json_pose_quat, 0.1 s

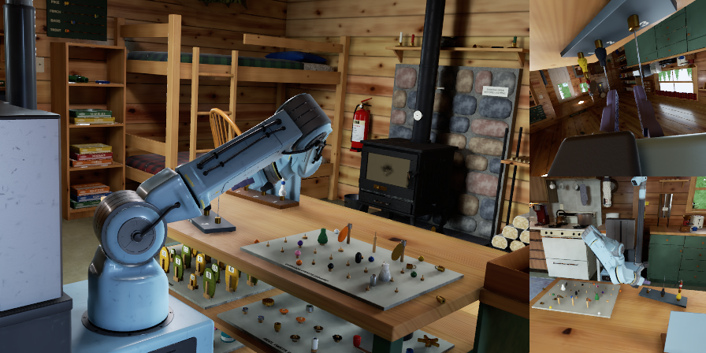R 533 262 117, -55 70 -45, -79 -61 1, 21. Base. Camera -427 -871 432, 67 72 -19, 74 -67 6
{"arm": {"position": [0.533, 0.262, 0.117], "rotation": [0.227, -0.763, 0.376, 0.474], "gripper": 0.021}, "base": [0.000, 0.000, 0.000]}

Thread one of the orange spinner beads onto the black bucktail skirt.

{"arm": {"position": [0.526, 0.233, 0.106], "rotation": [0.204, -0.787, 0.464, 0.351]}}
